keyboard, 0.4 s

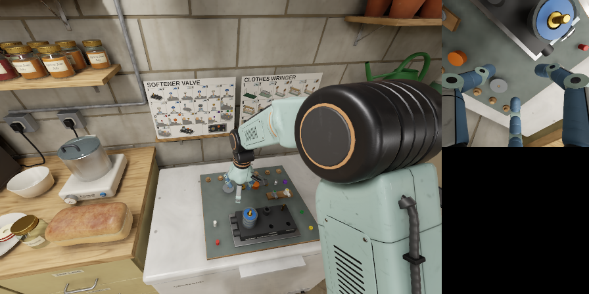R 72 567 426, 0 100 0, -94 0 -35, 67, tips 0 -41 146, 36 20 147, -36 21 146. Base. Camera 704, 0 63 78, 100 0 0

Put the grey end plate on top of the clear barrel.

> a27 f38 w72 q10
